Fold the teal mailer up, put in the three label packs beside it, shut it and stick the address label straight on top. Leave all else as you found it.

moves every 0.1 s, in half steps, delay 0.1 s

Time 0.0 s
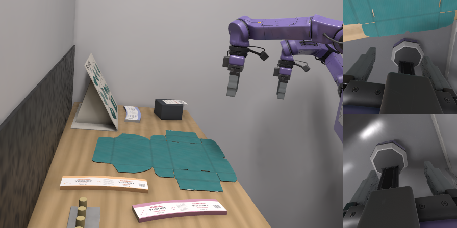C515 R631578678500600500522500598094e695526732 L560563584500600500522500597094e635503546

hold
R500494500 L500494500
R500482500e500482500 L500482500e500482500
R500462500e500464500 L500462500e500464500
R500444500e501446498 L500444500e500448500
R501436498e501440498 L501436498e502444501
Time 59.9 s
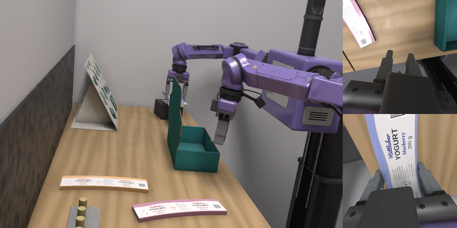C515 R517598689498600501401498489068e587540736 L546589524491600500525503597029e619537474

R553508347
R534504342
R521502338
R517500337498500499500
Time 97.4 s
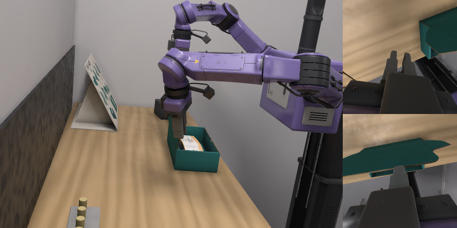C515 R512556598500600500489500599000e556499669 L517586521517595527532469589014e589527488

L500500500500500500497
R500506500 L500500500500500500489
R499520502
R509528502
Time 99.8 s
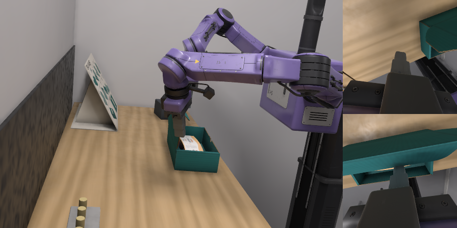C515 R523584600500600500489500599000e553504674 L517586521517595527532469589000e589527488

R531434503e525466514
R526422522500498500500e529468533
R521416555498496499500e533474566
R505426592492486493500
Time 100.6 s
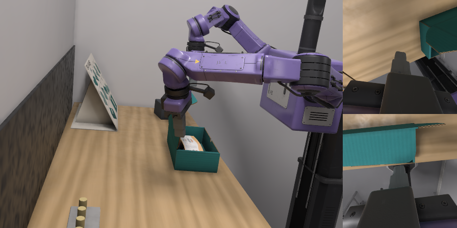C515 R527565616505600493477508597000e561501695 L517586521517595527532469589000e589527488

R436528617472450481500e499588578
R428548604478462486500e494576550 L501502514
R423572586487476491500e485564524 L504508541
R431594559494488495500e476556503 L508512567
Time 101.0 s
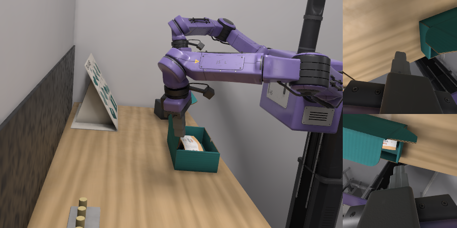C515 R517568635520596480454527584000e561515710 L517586521517595527532469589000e589527488

R448616524e471552491 L509514582
R469606502 L508512570
R485572493 L505508546
L503504518500500500500
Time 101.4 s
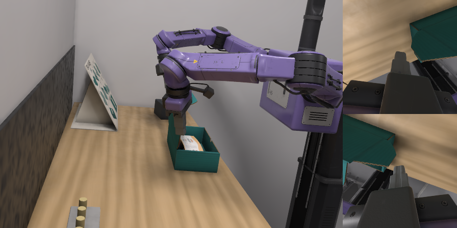C515 R508585642524595478450531581000e557524710 L518588532517595526532469590000e587526489

L502500504
hold
hold
hold
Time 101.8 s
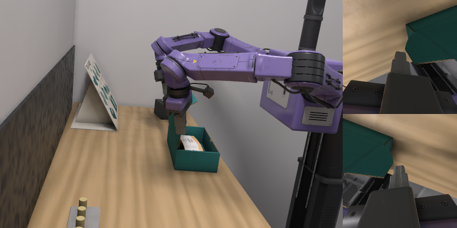C515 R507589641523595478450531581000e556525709 L518589535517595526532469590000e586526490

hold
hold
R498500499
hold
hold
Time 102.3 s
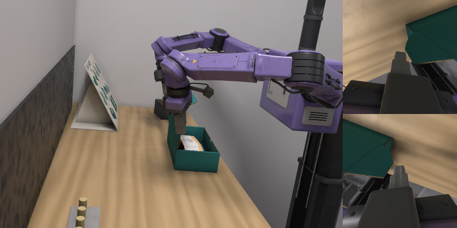C515 R507589641523595478450531581000e556525709 L518589535517595526532469589000e586526490

hold
hold
R498500487 L497500513
R497500476 L495500524
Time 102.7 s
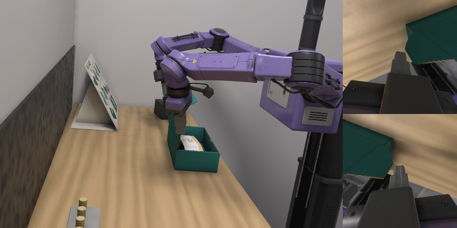C515 R507589641523595478450531581000e556525709 L518589535517595526532469590000e586526490

R507500474 L503500527
R520500483 L516502522
R529502494 L528502514
R536502495 L535504514501500498500
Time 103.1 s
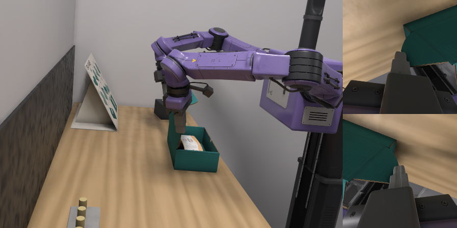C515 R508589638523595479450530581000e555525707 L519589538517595526532470590000e585525491

R542504491499500492500 L537504519502500491500e511506491
R546504487502500483500 L540506524504500483500
R555506476502504473500 L545508536504498474500
R560508464505508467500e484502478 L550508549502492467500
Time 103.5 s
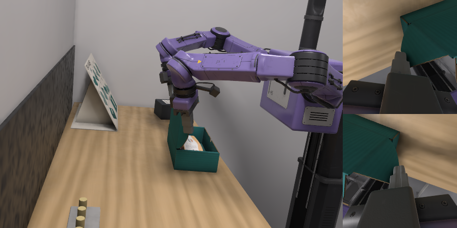C515 R515589637527594479451532581000e556524709 L525589540522594526531468589000e587525489

R558502455510520464500 L545502558497482463500
R547494448514530462500 L537494561491470461500
R534492448518536470500 L523492559488464465500
R526494451518536479500 L515494553487464475500
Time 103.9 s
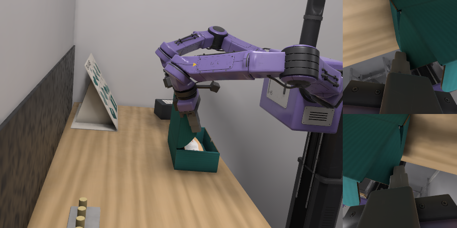C515 R523589630543588481468535588000e554523704 L532589549538588528514465593000e584523493

R516496466512526489500 L508496536491474487500
L506498521
R504498493
hold
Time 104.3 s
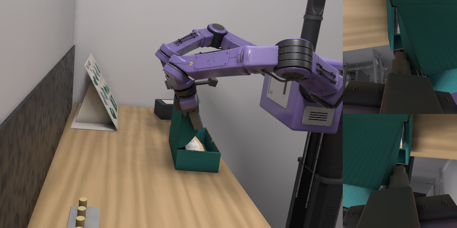C515 R526589625546587481483530594000e552520699 L533589555541587528498470595000e580520497

hold
hold
R492518501500502500500 L487518500500502500500e486516507
R487534502500502503500 L479534500502504501500e480522511
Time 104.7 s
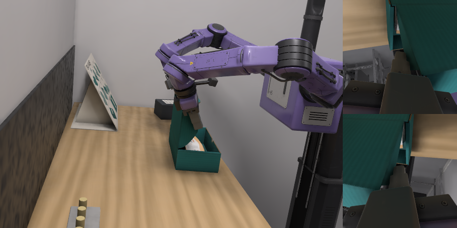C515 R526589625546586480483530594000e552520699 L533589555541587529498470595000e580520497

R506544502500502513500 L496544502500504513500e501522490
R531542503498502524500 L526542504498502524500e536512462
R553542506496502539500 L551542505496500539500
R564556508496500547500e543502569 L566556507494500547500
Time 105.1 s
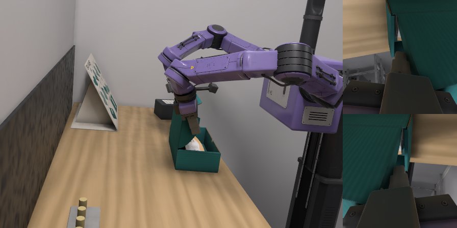C515 R527594625538590479481530594000e552522701 L533594555534590528502470595000e580523496

R560572507497500553500e540510564 L560572504494500553500
R547580506497500550500 L547580504497502550500
R532568509497500534500 L531568498498502536500
R517542514 L519546493
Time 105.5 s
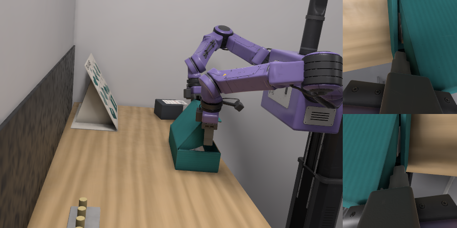C515 R538605627508597477473525593000e560523713 L544605556503597525511475596000e596527483

R506496524499500504500 L511522491
R502456531
R503408537
R504380535500494500500e555476540
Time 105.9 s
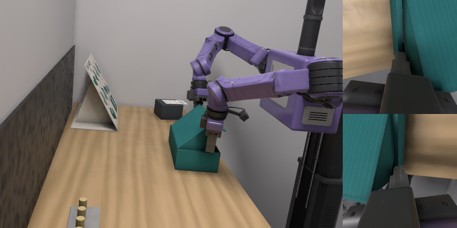C515 R538601631505597476472525593000e565522719 L545608555501597525512475596000e598528482

R504374520503476503500e537470519
R503390500505452504500e509470492
R499418480509434505500e480466465
R495446466509424505540
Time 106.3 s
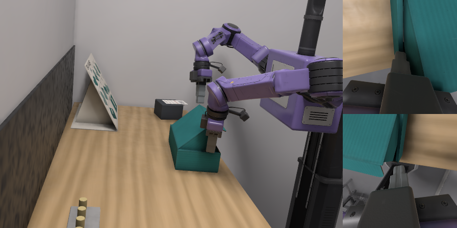C515 R539584634507597478458523588000e570518721 L545608555501597525512475596000e598528482

R493464459509420508540
R494474455508418507540
R494480455508418507540
R494482452508420507532e456490435
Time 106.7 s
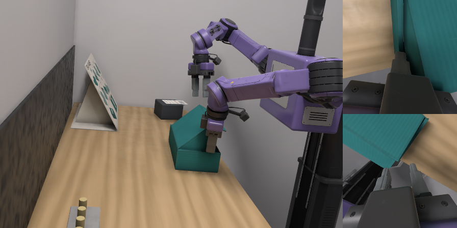C515 R538577626511599489419516557069e562512710 L545608554501597525512475596000e598528482

R492486448508420507500e455496432
R491488440506420505500e453500425
R493502420504424501500e448506407
R495516398504432495500e444514388
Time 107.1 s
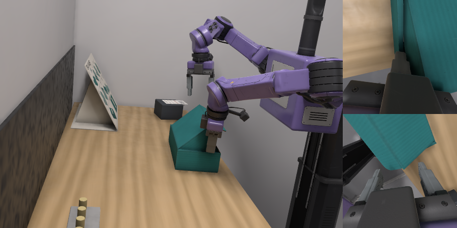C515 R537575618512599497403512522072e557512701 L545608554501597525512475596000e598528482

R497536378502448489500e442528368
R498548371499466483500e449538366
R500542402e467534400
R500526445
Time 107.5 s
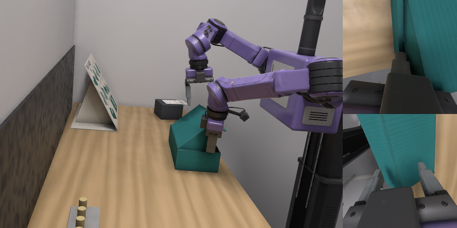C515 R536581599519598503402519493072e548515681 L545608554501597525512475596000e598528482

hold
hold
hold
R500500500500500500500
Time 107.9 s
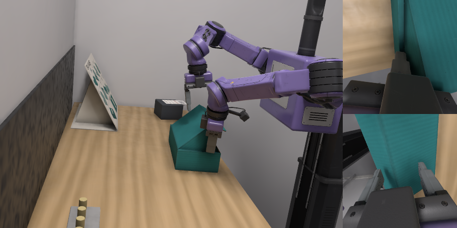C515 R536583595520598502402520492072e546518674 L545608554501597525512475596000e598528482

hold
R500500500
R509512502
R523534504
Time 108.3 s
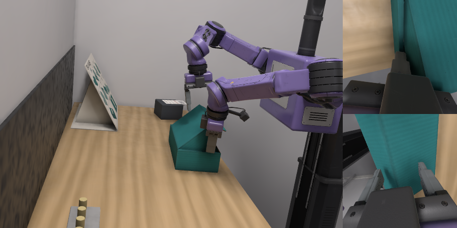C515 R536583595520598502402520492072e546518674 L545608554501597525512475596000e598528482

R529550506499500504500
R524548505498500511500
R510536504497500521495
R503524500497500531500e503492508
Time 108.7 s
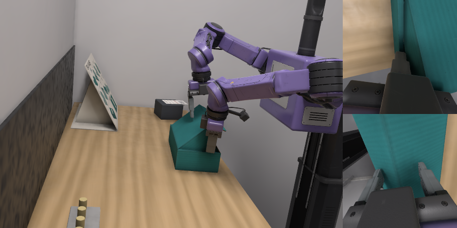C515 R540590595517599502402517492070e545519675 L545608554501597525512475596000e598528482

R497518500497498540495e506484508
R494516500496500544500e507480504
R492516501496500547493e510474501 L500488494
R490514499496500547500 L502470483
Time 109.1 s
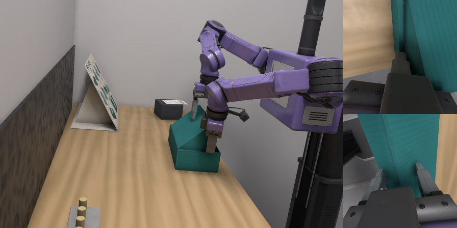C515 R540593595495600500401495491056e546517677 L545608554501597525512475596000e598528482

R494518500495500549490 L502444473
R500524500495500549500 L503422469e543496484
R510532501495500549497e509476463 L504404471
R511538502496500547500e508480448 L501396477
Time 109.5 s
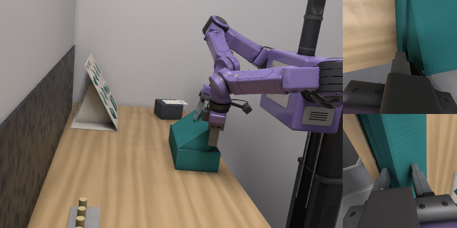C515 R539596595468595497406468492044e548512675 L545599550501597525512475596000e603527480

R514540502497500543500e507486440 L500400484
R513538500497500537500 L499408492
R510530501498500527500 L500430497
R507520501 L498458499
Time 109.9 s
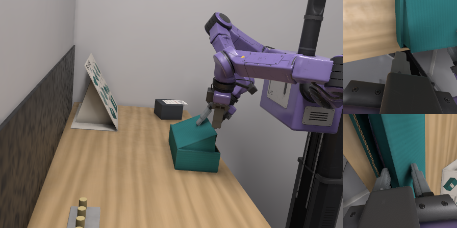C515 R541602595446584495416446493044e549509666 L546583548501597525512475596000e608525479

hold
hold
hold
hold
R504506501501500490509
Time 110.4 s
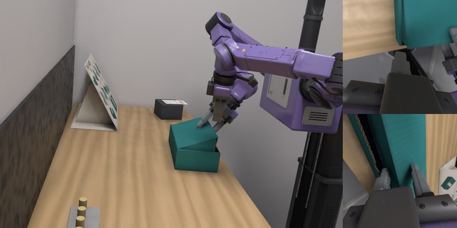C515 R542603596442581495419442493044e550509662 L546579548501597525512475596000e609523479

R511512502501500480514
R514514502503500466500
R517518502505500457500e482532540
R513514500503500463500
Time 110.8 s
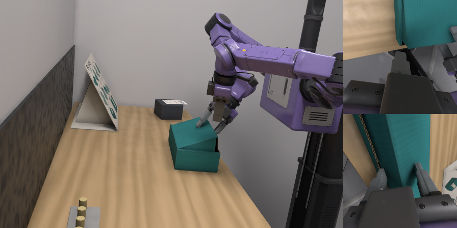C515 R543605596451587496413451493059e548511666 L546579548501597525512475596000e609523479

hold
hold
R503502500
hold
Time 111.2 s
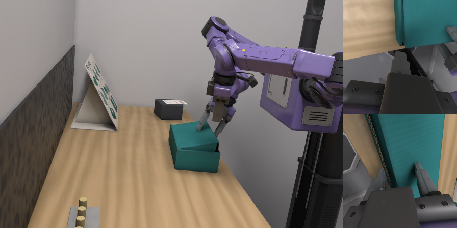C515 R544606596462592497408462492059e547513668 L546579548501597525512475596000e609523479

hold
R504506501501500477497
R507510501504500456500
R507516501504500443500e481552537
R504518501505500446500e481556528
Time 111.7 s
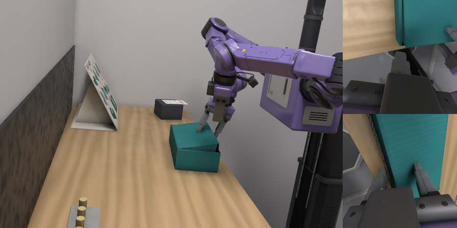C515 R545606596470595497405470492056e547515670 L546579547501597525512475596000e609523479

R503520500503500457500
R502518501503500469500
R500514500501500480500
R500506500
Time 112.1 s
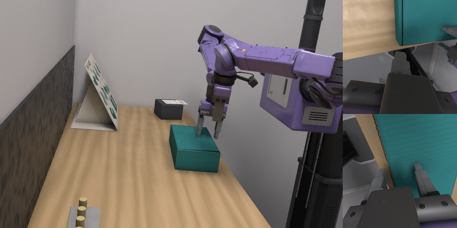C515 R546609596497600500400497491056e544524674 L546579548501597525512475596000e609523479

R500480500
R499452502
R495414509e517456523
R490394518e522450535
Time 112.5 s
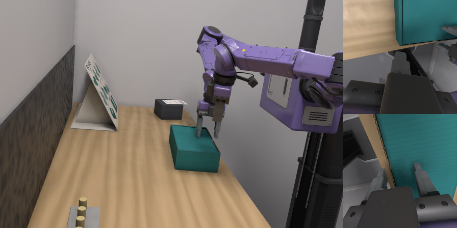C515 R546607596500600500400500491056e544523675 L546579548501597525512475596000e609523479

R491412516e519462530
hold
hold
hold
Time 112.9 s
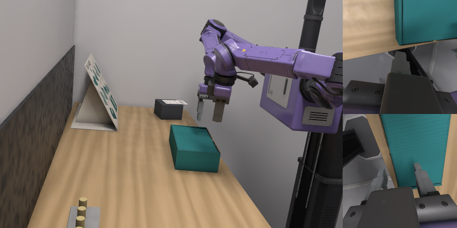C515 R545593598500600500400500492056e547516679 L546579548501597525512475596000e609523479

hold
hold
B496500500
B484500500
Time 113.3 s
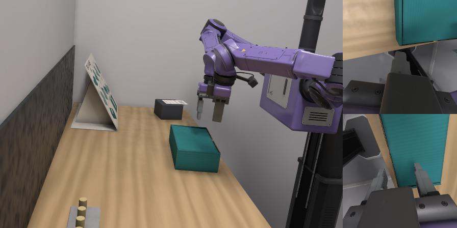C515 R544593598500600500400500491056e547516679 L546579547501597525512475596000e609523479

B467500500
B453500500
B447500499
B448500499
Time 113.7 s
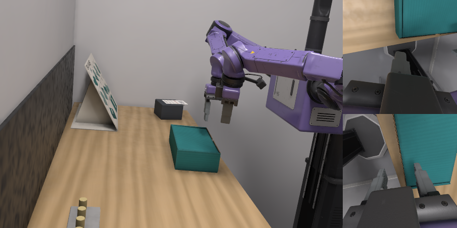C515 R554593599501600500400501491056e558516680 L556580549502597525512475596000e620523481

R499500502 B456500499
B471500500
hold
hold
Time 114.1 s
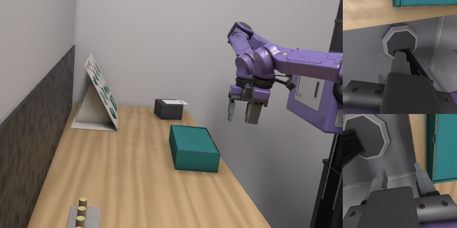C515 R575592602500600500400500491056e576516683 L576579551501597525512476596000e638523483

hold
hold
hold
hold
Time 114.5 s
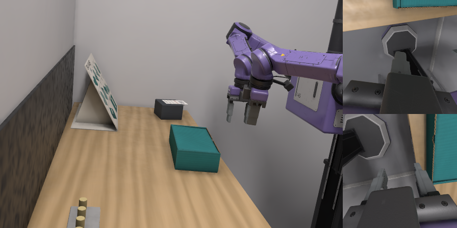C515 R573593602501600500400501492056e576516683 L574579551502597525512475596000e638523483

hold
hold
R468492543499498510503 L480506504502510504500
R441484587499496520500e523498589 L468510509505518510500
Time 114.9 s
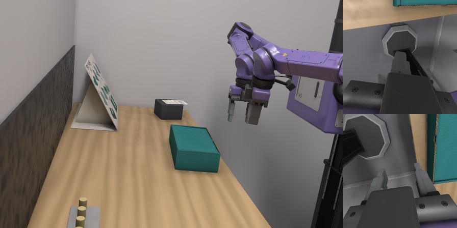C515 R574593602500600500400500491056e576516683 L575579551501597525512475596000e638523483

R418476625498496527500e537504625 L457512513508526512500
R411474640498494530500e548514634 L453512518508528515500
R407474641499494528500e558522635 L450514518508530515500
R407474639501494530500e565532627 L450514515510530516500
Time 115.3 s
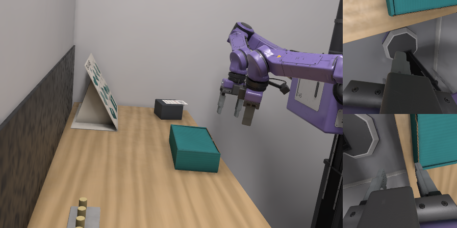C515 R563590618488599498401488489059e581516700 L569581553499596528525473593000e634524484

R408474637501494530500e573540621 L450514512510530516500
R412476641501494533500e581548615 L451514511510530516500
R416478647499494531500e590556610 L451514513508530515500
R420482650499494531500e597564599 L452514516508528515500
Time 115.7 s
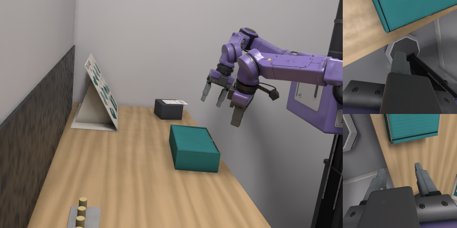C515 R548585640472596497405472486059e592522720 L561583555496594533543471586000e630525486

R428488654499496531500 L450514515508528515500
R435494655501496533500 L451516513510528516500
R445498659500496534500 L450514512511530515500
R457504663500494534500 L451514513511530515500
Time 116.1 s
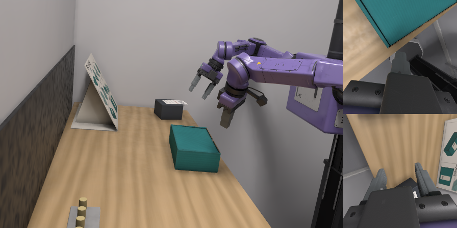C515 R535583665456590494412456484059e609533736 L553586557494592539559472576000e624527488

R471512665499494531500 L451514513508530515500
R485520667499494531500 L450514515508528515500
R498528665501496530500e639574514 L451514513508528515500
R506534661501496530500e636570501 L451514513510528516500
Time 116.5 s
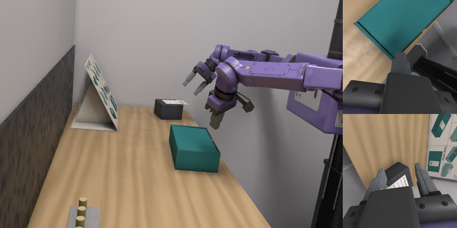C515 R529584691441580492422440481059e630546744 L545588560494589545573473563000e618530491

R511542658499496528500e624558491 L451516513510530516500
R514554652501496527500e602556483 L450516512510530516500
R512580627500496521500e575542483 L450516512508530515500
R510602593501498517500 L453514515509526513500
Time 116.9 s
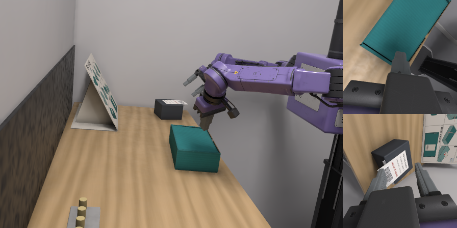C515 R530591717429569489433428480059e651557743 L537591562495586550585477548000e612533494

R505584552 L465510510506518511500
R503550524
hold
hold
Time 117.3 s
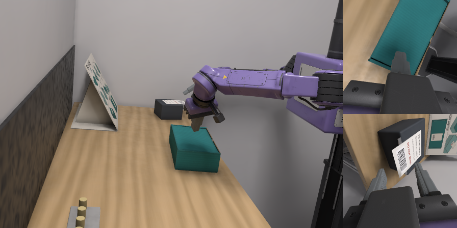C515 R531604729424564489439424479059e657561742 L530592564496584554591481537000e608536498

R503500500500500500500 L501500498500500500500
R500500500
hold
hold
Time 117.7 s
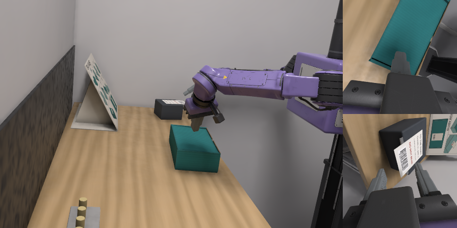C515 R532605729424564489439424479059e657561741 L530592564496584554591481536000e608536498

R481500494
R465500488500498500500
R455500485
R459500486500498500460
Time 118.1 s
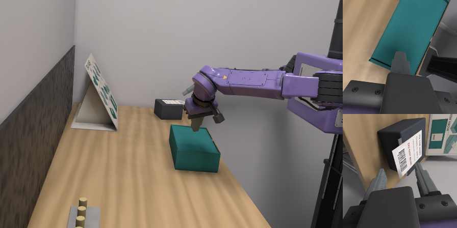C515 R529605729424564489439424479059e654560742 L530592564496584554591481536000e608536498

R474500491500500500460 L500500500
R488500495500500500460
R497498497500500500481
hold
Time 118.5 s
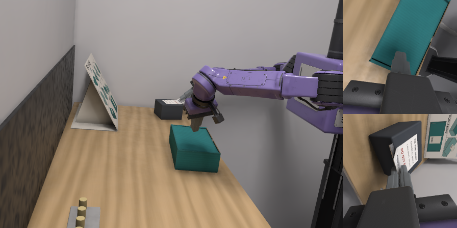C515 R524605727424564488439424479005e648557743 L530593564496584554591481536000e608536498

hold
hold
R500498500
R500494500
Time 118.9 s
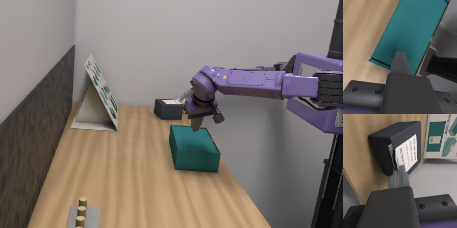C515 R524605727424564488439423479000e648557743 L530592564496584554591481536000e608536498

R502486501
R501470498
R502428494
R502390483500502500500
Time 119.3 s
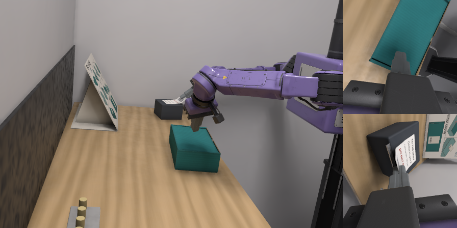C515 R524603727424564488439424479000e648557743 L530593564496584554591481536000e608536498

R503378444500504500500
R506396402500506500500
R507428363500508503500
R507452345500510503500
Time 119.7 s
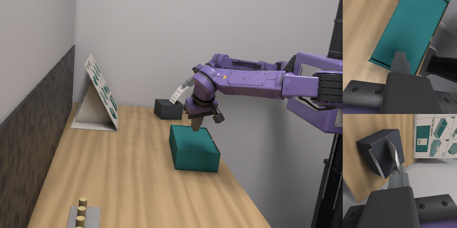C515 R524586720424564489439424480000e648556744 L530592564496584554591481536000e608536498

R508472338500512503500
R509482333499512502500
R509488333499510502500
R510492332499510502500
